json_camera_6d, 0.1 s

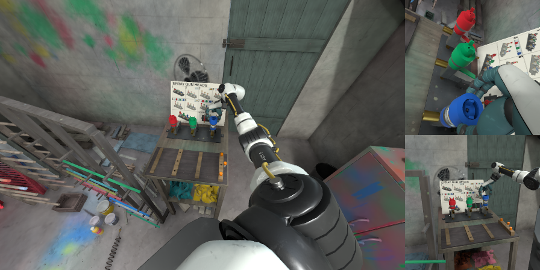R 69 -102 867, 0 70 71, -89 -33 32, 44, tips 15 17 124, 24 75 125, 6 76 125, -10 42 56, -22 42 51. Base. Head -40 45. Camera 1538, 0 -70 -71
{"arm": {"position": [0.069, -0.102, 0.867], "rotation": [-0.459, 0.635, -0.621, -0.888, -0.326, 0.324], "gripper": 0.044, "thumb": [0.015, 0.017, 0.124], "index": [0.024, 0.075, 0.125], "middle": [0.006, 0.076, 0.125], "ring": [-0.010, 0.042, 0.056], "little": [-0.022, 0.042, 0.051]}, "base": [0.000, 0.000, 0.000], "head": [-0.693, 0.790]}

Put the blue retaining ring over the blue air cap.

{"arm": {"position": [0.069, -0.098, 0.871], "rotation": [-0.460, 0.635, -0.620, -0.888, -0.326, 0.324], "gripper": 0.029, "thumb": [0.016, 0.036, 0.120], "index": [0.023, 0.066, 0.124], "middle": [0.006, 0.067, 0.123], "ring": [-0.010, 0.042, 0.056], "little": [-0.021, 0.041, 0.052]}, "base": [0.000, 0.000, 0.000], "head": [-0.693, 0.790]}
